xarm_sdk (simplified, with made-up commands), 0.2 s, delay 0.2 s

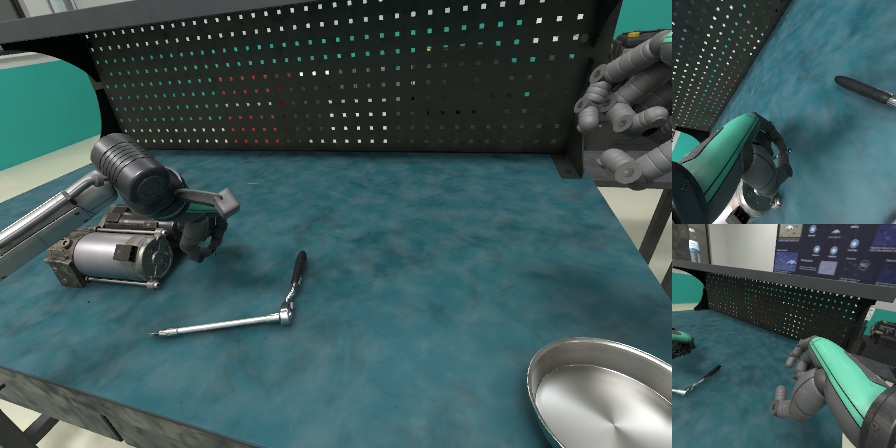R 561 -68 1040, 18 59 -78, 91 20 36, 17, tips 17 25 107, 17 70 108, 6 44 74, -10 40 66, -21 39 60. L 603 404 844, -2 24 -97, -100 -7 0, 0, tips 17 -40 105, 19 -54 108, 7 -45 64, -10 -42 58, -21 -41 52. Head 19 13. Camera 234 30 1158, 80 32 -51, 31 -95 -10
right.set_servo_cartesian([561.0, -68.2, 1039.8, 155.1, -30.2, 115.7])
right.set_gripper_position(152)
right.move_thumb(16.6, 24.5, 106.8)
right.move_index(16.9, 69.7, 108.0)
right.move_middle(6.4, 43.7, 74.2)
right.move_ring(-9.9, 40.2, 66.2)
right.move_little(-21.1, 38.8, 59.7)
left.set_servo_cartesian([602.9, 403.8, 844.2, 179.8, 14.2, -86.3])
left.set_gripper_position(0)
left.move_thumb(17.1, -39.8, 105.3)
left.move_index(18.9, -53.6, 107.7)
left.move_middle(6.9, -44.6, 64.4)
left.move_ring(-9.9, -42.2, 57.6)
left.move_little(-21.5, -41.0, 52.4)
head.move(19.0, 13.3)

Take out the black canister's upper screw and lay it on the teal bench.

right.set_servo_cartesian([560.9, -68.2, 1040.0, 155.1, -30.2, 115.7])
right.move_index(17.3, 69.3, 107.5)
right.move_middle(6.4, 44.0, 74.4)
right.move_little(-20.8, 38.7, 59.7)
left.set_servo_cartesian([601.2, 401.6, 808.9, 179.9, 14.1, -86.3])
left.move_thumb(17.8, -41.2, 104.2)
left.move_index(19.3, -52.4, 106.8)
left.move_middle(6.9, -43.9, 67.1)
left.move_ring(-9.9, -41.5, 59.8)
left.move_little(-21.0, -40.2, 53.6)
head.move(19.0, 13.4)
